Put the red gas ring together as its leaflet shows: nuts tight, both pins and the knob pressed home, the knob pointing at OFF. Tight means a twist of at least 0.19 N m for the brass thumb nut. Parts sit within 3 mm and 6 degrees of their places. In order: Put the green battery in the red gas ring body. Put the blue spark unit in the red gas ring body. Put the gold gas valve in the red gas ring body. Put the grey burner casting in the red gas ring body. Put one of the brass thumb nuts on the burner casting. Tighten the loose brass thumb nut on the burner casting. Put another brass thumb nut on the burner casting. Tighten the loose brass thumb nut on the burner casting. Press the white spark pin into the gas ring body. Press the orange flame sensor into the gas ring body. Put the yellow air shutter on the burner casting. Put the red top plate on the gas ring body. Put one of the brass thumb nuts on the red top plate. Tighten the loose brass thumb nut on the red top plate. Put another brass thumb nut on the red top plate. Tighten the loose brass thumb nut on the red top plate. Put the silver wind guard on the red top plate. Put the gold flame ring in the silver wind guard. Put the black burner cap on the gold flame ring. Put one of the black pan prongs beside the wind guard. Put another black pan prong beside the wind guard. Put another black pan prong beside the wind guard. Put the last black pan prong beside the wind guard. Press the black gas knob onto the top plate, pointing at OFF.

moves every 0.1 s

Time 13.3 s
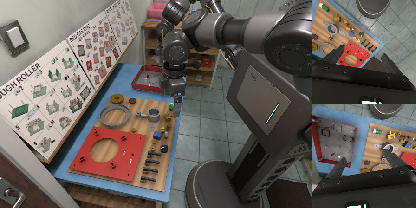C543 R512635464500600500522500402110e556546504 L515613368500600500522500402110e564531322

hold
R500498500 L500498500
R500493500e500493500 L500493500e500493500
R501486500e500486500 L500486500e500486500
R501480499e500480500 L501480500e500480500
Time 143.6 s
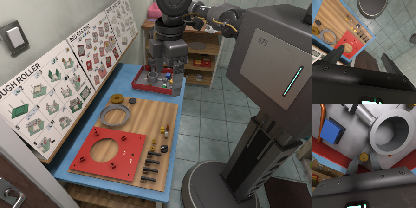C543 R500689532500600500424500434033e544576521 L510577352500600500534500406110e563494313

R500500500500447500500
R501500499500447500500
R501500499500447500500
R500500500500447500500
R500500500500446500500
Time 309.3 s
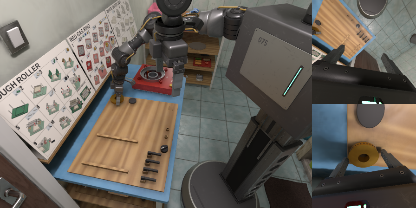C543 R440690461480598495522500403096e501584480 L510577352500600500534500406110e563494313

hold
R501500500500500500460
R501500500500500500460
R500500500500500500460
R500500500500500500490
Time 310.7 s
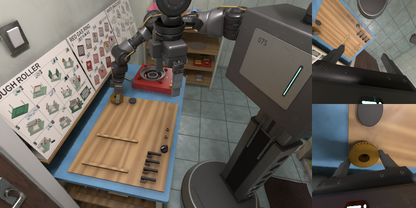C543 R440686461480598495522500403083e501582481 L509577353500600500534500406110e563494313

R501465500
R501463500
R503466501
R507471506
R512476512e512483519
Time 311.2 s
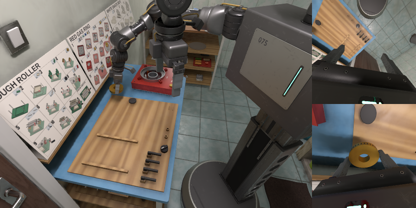C543 R442669463480598495522500403083e504572489 L509577352500600500534500406110e563494313

R519481518e516487524
R526486524e522490529
R532491529500499500500
R536494533
R539497536500499500500
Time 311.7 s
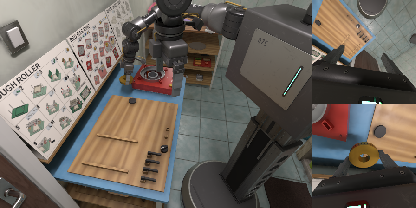C543 R457664478480598495523500403083e518568505 L510577353500600500534500406110e563494313

R541499538
R542500539500499500500
R542499539
R542499538499499500500
R541500537
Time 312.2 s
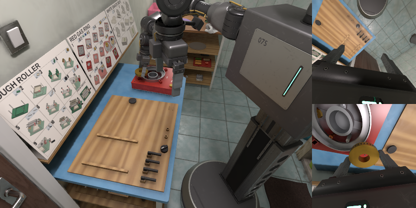C543 R480664498480598494525500403083e542569521 L510577353500600500534500406110e563494313

R538503535500499499500
R533506531
R527510525e528503507
R520513518e521503505
R512513511e509503502
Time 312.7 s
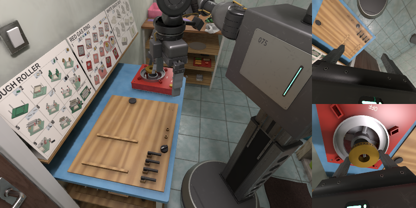C543 R494669512480598494526499403083e559569527 L510577353500600500534500406110e563494313

R507511506
R502505501
R500501499
R500499499500499500500
hold
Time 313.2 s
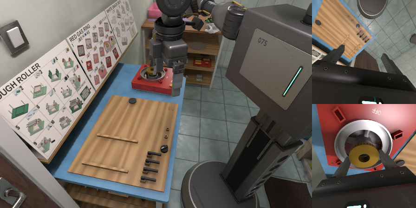C543 R495671513481598494526500404083e559570527 L509577352500600500534500406110e564494313

hold
hold
hold
R501503500
R501506500
R501507499
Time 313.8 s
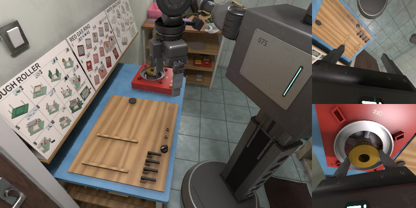C543 R495673513481598494526499404083e559570527 L510577353500600500534500406110e564494313

R501507499
R500507500
R501506500
R500505500
R501504500
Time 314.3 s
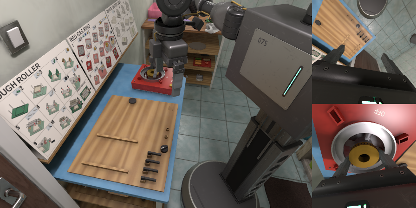C543 R495677513481598494526499404083e556570526 L510577353500600500534500406110e564494313

R501502500
hold
R500499499
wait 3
R500500500500500500514
R500500500500500500511
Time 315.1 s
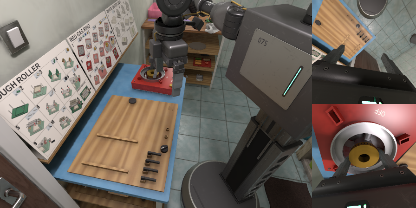C543 R495678513481598494526499404083e556570526 L510577353500600500534500406110e564494313

hold
hold
hold
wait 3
R500492499
R500484498500500500496
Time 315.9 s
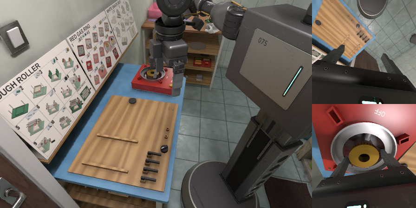C543 R495676513481598494526499404094e556570526 L510577353500600500534500406110e564494313

R498479495501499500500
R495479490501498500486
R490481482501496499500
R486485476501495498487
R482489469502493497500
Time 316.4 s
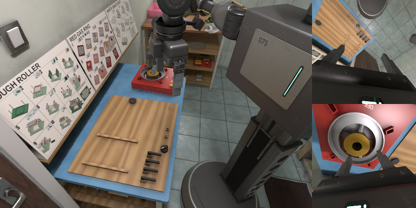C543 R491666506482598495531501405067e555569526 L510577353500600500534500406110e564494313

R480493464503492496495
R477496459503490496500
R475499456503488495500
R475500455503487495500
R475500454503487495500
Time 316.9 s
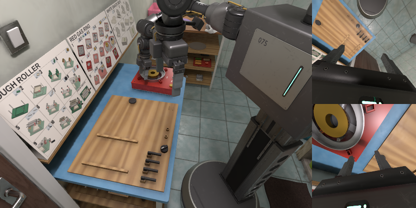C543 R479665485490599497549502413062e532569516 L510577353500600500534500406110e564494313

R476501456502488495500e452496466
R476502458502489495500
R478504462501491497500
R482509467501493497500
R487513475501495498500
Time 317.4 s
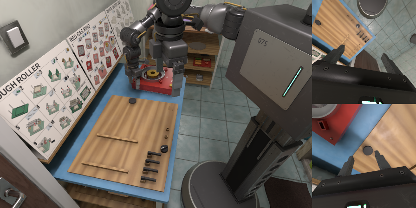C543 R468667464498600499564501424062e511569497 L509577352500600500534500406110e564494313

R489516480500496499500
R494520488500497499500
R497523495
R499526498
R500526499
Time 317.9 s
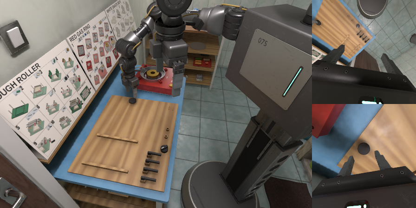C543 R464678457500600500568500426062e504575489 L510577352500600500534500406110e564494313

R501520500
R500513500
R500506500
hold
hold
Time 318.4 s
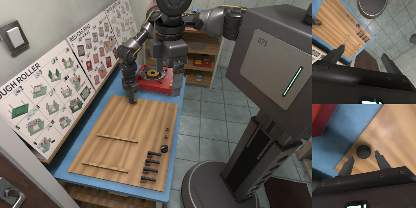C543 R464685458500600500568500426062e504579487 L510577352500600500534500406110e564494313

hold
hold
R500505500
R501510501
R502512501
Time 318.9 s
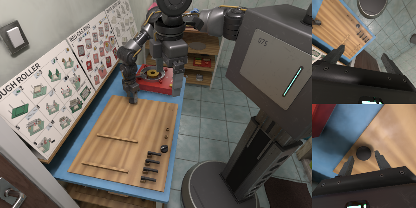C543 R465688458500600500568500426062e504580486 L510577352500600500534500406110e564494313

R501511501
R500509500
R500506499
R500503499
hold
